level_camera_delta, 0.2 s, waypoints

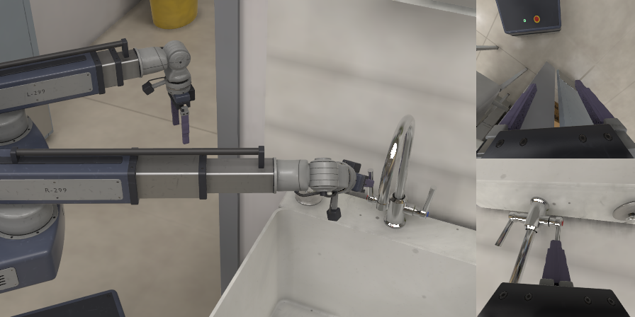R 302 1207 1411, 53 60 60, -81 14 57, 0. L -159 1302 1745, 0 100 0, -35 0 94, 80. Camera 1631, 0 63 78, 100 0 0

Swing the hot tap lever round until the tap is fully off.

R496504495498499501540 L500501501500500500500
